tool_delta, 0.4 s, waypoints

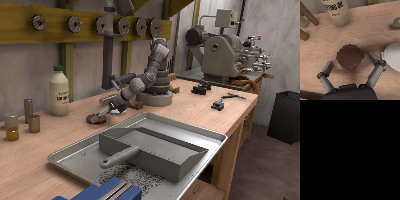R -152 335 844, -67 71 22, 30 -1 95, 92. Camera 353, 2 29 96, 100 -8 0

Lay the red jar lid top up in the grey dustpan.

R498499504500500500500
